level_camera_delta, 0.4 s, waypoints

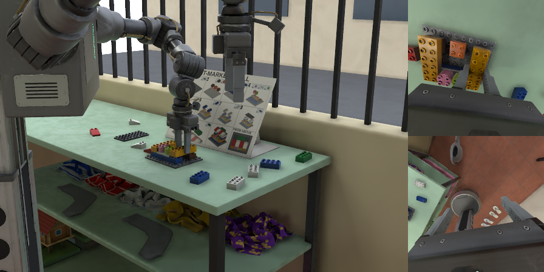R 62 197 1031, 0 100 0, 9 0 -100, 110. L -72 511 1632, 0 100 0, 70 0 -71, 31. Base. Camera 560, 0 27 96, 100 0 0

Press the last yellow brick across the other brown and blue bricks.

R500500500 L499499499500500500471 B500500500
